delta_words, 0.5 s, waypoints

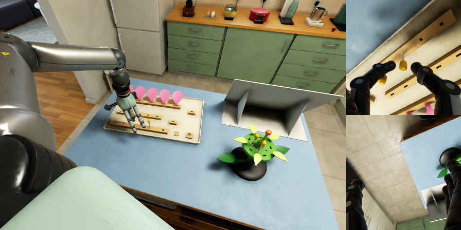R 540 235 54, 0 100 0, -83 0 55, 126, tips 0 -75 145, 23 74 147, 0 74 147, -23 74 147. L -212 627 555, -1 100 -1, -58 0 81, 23, tips 0 21 145, 23 -102 129, 0 -20 147, -23 -103 129. Base. Head 34 48. Camera 716, 0 74 67, 100 0 0

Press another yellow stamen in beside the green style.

R right 0 tipaway 0 L left 1 down 5 away 1 tipaway 0 close 6t500496500i500500500m500504500r500500500 B500500500 E500500
